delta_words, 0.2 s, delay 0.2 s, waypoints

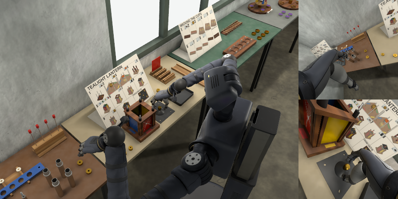R 64 1247 1199, -4 100 -2, -97 -4 22, 46, tips 14 17 124, 23 78 125, 6 78 125, -10 41 64, -22 39 58. L -205 939 641, 0 100 0, 90 0 -44, 96, tips 15 12 123, 21 -106 124, 4 -106 125, -13 -107 122, -28 -104 102. Base. Camera 1287, 0 70 71, 100 0 0

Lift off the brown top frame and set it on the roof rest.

R up 32 open 1t500500500i501500500m500500500r500500501l500500501 L right 0 B500500500
